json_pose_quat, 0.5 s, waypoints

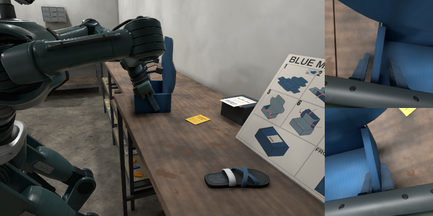R 472 -52 27, 45 -12 -89, -26 -97 0, 10. L 533 155 23, 43 -7 -90, -30 -95 -7, 38. Base. Camera 182 -793 339, 37 85 -37, 92 -39 2
{"right": {"position": [0.472, -0.052, 0.027], "rotation": [0.031, 0.963, -0.125, 0.237], "gripper": 0.010}, "left": {"position": [0.533, 0.155, 0.023], "rotation": [0.000, -0.961, 0.158, -0.225], "gripper": 0.038}, "base": [0.000, 0.000, 0.000]}

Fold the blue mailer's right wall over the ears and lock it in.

{"right": {"position": [0.472, -0.052, 0.005], "rotation": [0.036, 0.963, -0.122, 0.237]}, "left": {"position": [0.535, 0.159, 0.013], "rotation": [-0.005, -0.960, 0.159, -0.230]}}
